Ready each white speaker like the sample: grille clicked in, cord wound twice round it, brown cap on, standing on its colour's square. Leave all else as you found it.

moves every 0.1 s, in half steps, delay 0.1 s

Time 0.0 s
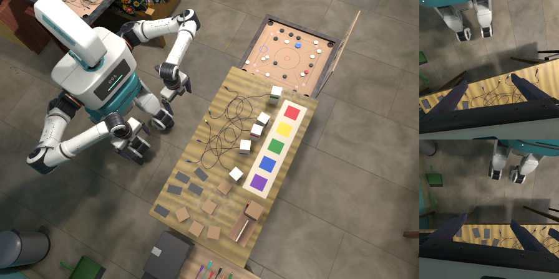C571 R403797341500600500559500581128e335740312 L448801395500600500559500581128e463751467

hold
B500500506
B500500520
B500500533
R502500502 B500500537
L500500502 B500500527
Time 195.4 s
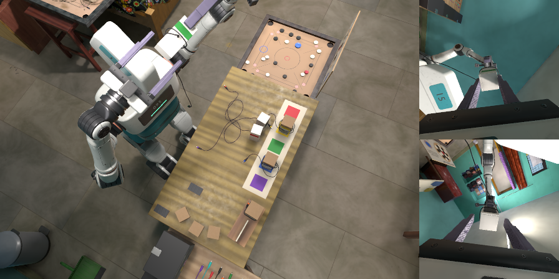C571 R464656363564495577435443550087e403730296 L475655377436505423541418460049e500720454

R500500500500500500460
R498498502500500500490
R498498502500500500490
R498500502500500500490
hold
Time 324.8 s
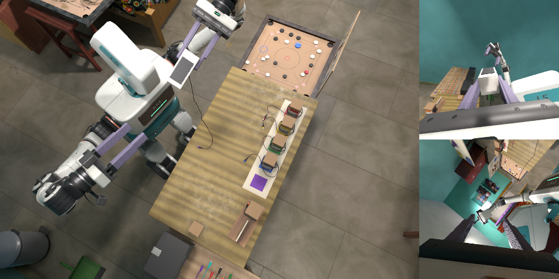C571 R437684319564510576430549553083e352734287 L472675367442526423422458545048e506725446

R502398502509500489500e544450527 L476406498496502528500
R502418502507500491500e538456527 L482426497496502522500
R500446502506500494500 L488452497497500516500
R502470500 L494474498499500510500
R502488498 L498488498498500504500
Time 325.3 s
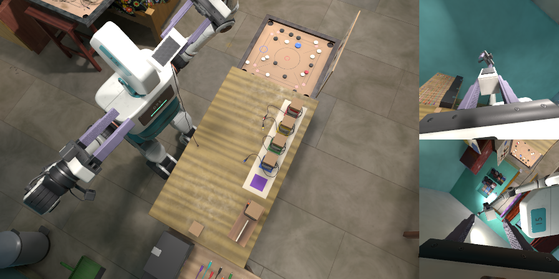C571 R437663319564501577433550555083e360725292 L467656366436513424432444547048e499718440

L500496500
R500500500
hold
hold
L500500500
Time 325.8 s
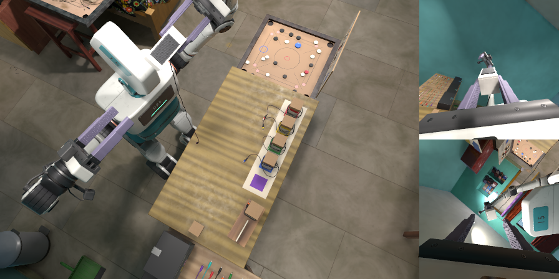C571 R437661319564500577434550555083e361724292 L466655366436511424433443548048e499718440

hold
R500502500
hold
hold
hold
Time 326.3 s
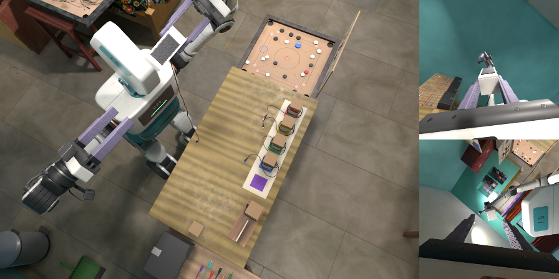C571 R437661319564500577434550555083e361724292 L466655366436511424433443548048e499718440

hold
hold
hold
hold
R500500500500500498500
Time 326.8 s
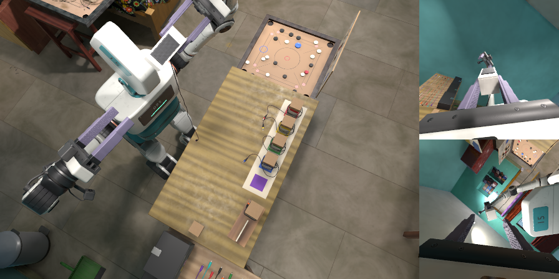C571 R437661319564500577434550555083e361724292 L467655366436511424433443548048e499718440

R500500500493500490500
R500500500482500479500
R500500500465500460500
R500500500450500442500 L500500500
R500500500441500428500
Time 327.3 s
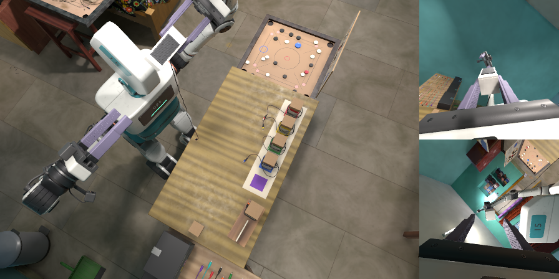C571 R437661319564500577444568547083e362725292 L466655366436511424433443547048e499718440

R500500500434500423500
R498500500432500419500e506504496
R500500500432500419500
R500498500432500419500
R500500500432500419500
